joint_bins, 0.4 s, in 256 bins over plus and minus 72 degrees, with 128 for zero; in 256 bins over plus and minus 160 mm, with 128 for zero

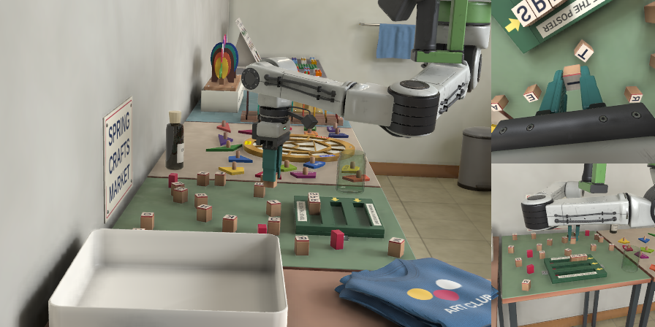R joints -71 82 86 105 -83 -96 -16, 745 130 88, 0 0 -100, 31 95 0, 24. Torso joints 327. Base. Camera 769 1767 508, 2 -97 -24, -100 -3 3

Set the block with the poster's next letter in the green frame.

109 128 130 142 128 128 208 0 126 128 128 128
